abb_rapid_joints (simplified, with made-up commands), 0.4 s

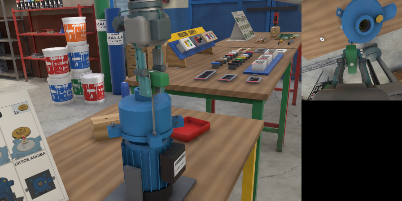R joints -17 103 157 157 0 -104 -144, 767 221 304, -3 0 -100, -32 -95 1, 20. Torso joints 613. Base. Camera 490 680 451, 50 -81 -31, -86 -51 -5
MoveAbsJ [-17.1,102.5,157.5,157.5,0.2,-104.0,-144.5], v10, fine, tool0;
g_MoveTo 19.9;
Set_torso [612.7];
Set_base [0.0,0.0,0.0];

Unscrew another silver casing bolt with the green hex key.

MoveAbsJ [-17.3,103.2,158.7,158.7,-0.4,-104.8,-164.0], v20, fine, tool0;
g_MoveTo 11.0;
Set_base [0.0,0.1,0.0];
